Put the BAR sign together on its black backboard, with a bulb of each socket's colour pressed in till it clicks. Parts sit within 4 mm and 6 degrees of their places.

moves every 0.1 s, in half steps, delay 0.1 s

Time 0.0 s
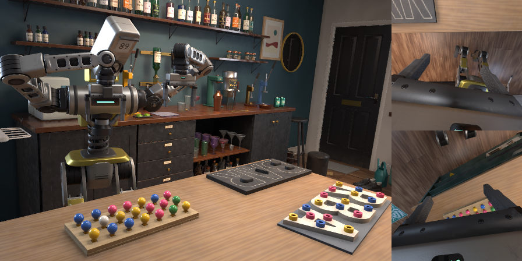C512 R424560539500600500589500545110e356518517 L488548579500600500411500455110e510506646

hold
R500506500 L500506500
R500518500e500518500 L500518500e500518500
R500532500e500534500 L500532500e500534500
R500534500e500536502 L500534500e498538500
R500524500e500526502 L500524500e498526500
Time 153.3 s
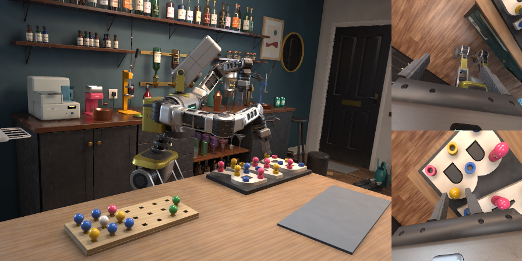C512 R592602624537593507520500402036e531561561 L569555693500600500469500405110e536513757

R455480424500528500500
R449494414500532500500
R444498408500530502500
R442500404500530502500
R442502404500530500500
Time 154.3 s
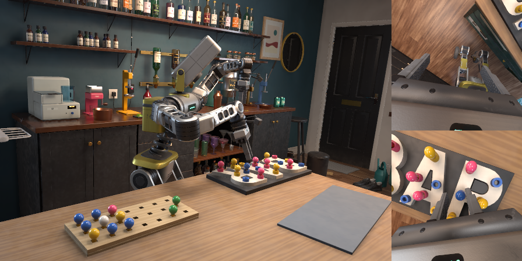C512 R563599578536593488468500405036e498561533 L569555693500600500469500405110e536513757

R433500410500528500500
R431500413500528500500
R429500415500530502500
R429500415500530502500
R427500417500528502500
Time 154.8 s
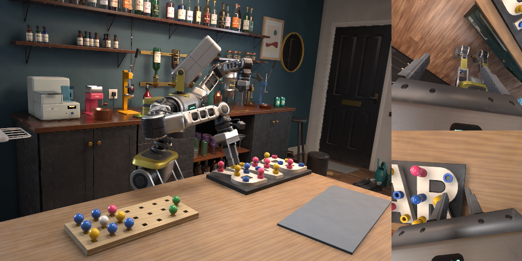C512 R544599553531593479444501417036e470559526 L568555693500600500469500405110e536513757

R425500419498528500500
R423500419498530500500
R423500421500530500500
R421500421500528500500e413492533
R419500423500528500500e421496539
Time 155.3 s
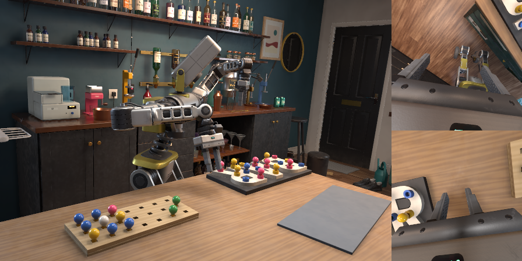C512 R523599531524593471423500436036e442555531 L568555693500600500469500405110e536513757

R419500425500530500500e431498539
R417500425500530502500
R415500427500528502500
R413500429500528500500
R413500429498530500500
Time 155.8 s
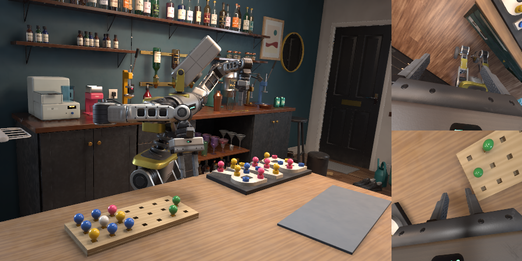C512 R500599511516593466409500459036e423554542 L568555693500600500469500405110e536513757

R413500431498530500500
R411500433500528502500e471500529
R409500435500528502500e473504527
R409500435500528500500e479504523
R410500437500530500500
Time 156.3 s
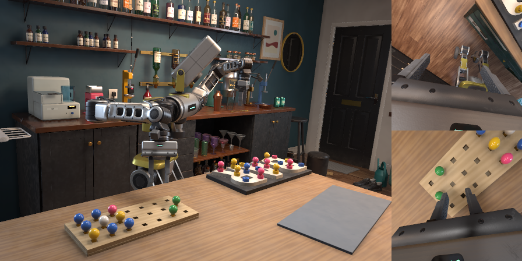C512 R476599492506593463401500485036e413553551 L568555693500600500469500405110e536513757

R410500439498530500500
R414500443498530500500
R418504447500532500500
R430512455500524502500e504506494
R445518464498512502500
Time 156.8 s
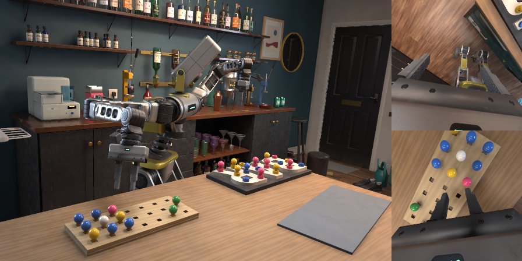C512 R452600477496593463401501513036e411552554 L568555693500600500469500405110e536513757

R467524477498504500500
R486526491
R498518498
hold
R500500500
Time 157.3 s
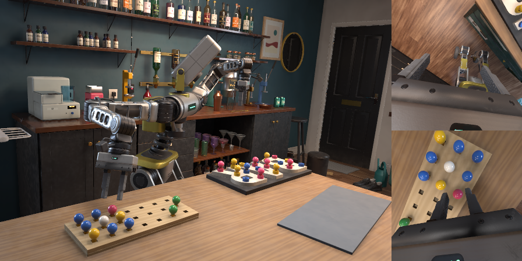C512 R446605473494593463401500516036e411553554 L568555693500600500469500405110e536513757

hold
hold
R500510500
R500524500
R502536500
R502542500
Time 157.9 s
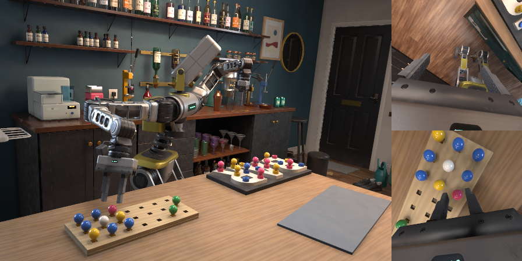C512 R446608473494593463401500516036e411554554 L568555693500600500469500405110e536513757

R500536500500502500500
R500524500
R500512500
R500504500
hold
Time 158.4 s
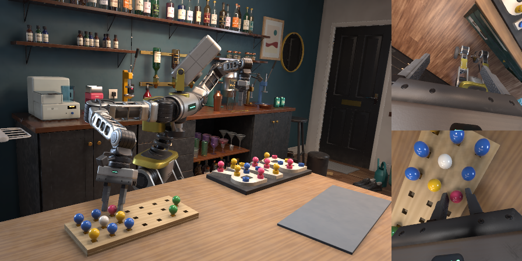C512 R446615473494593463402500517036e411554553 L568555693500600500469500405110e536513757

R500500500500500500479
hold
hold
hold
R500498500
R500488500e500504500
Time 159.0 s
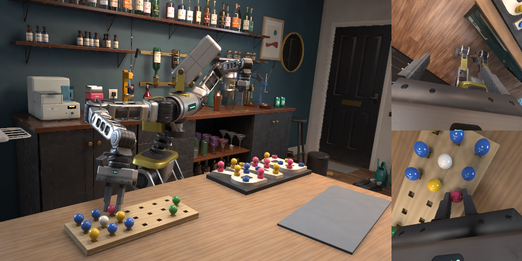C512 R446615473494593463402500517024e411554553 L568555693500600500469500405110e536513757

R500472500e498504502
R502448502
R508430506
R527430521500494500500
R551438536500488500500
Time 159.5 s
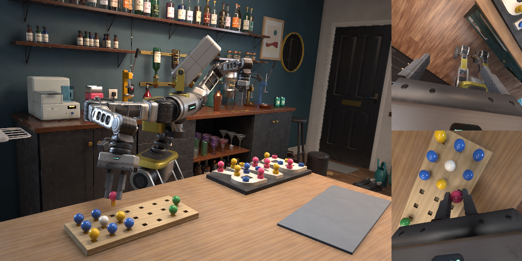C512 R448603474494593463401500517024e411553554 L568555693500600500469500405110e536513757

R572458549500480500500e502498498
R584478557502472500500
R590492561502468500500
R595498564500470500500
R595500566500472500500e515506481
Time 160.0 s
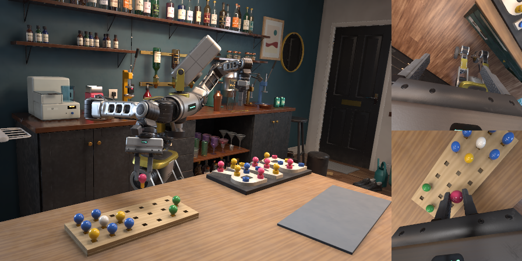C512 R469595488502593462400500494024e411551554 L568555693500600500469500405110e536513757

R593502567502472500500
R593500567502472500500
R591500569500472500500
R589502571500472498500
R589502571502472498500e547512460
